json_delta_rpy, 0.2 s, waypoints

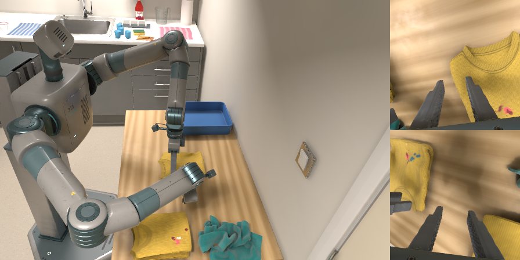R 614 -148 882, -13 44 -89, 37 -81 -46, 47. L 540 -5 869, 5 -17 -98, -17 97 -18, 41. Base. Camera 704 -914 1798, -7 79 -61, 98 16 8

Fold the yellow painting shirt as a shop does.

{"right": {"position": {"x": -2.9, "y": -2.6, "z": -1.1}, "rotation": {"roll": -0.5, "pitch": 3.0, "yaw": -6.0}}, "left": {"position": {"x": -7.8, "y": -12.9, "z": -27.4}, "rotation": {"roll": 1.0, "pitch": 1.1, "yaw": 6.0}}}
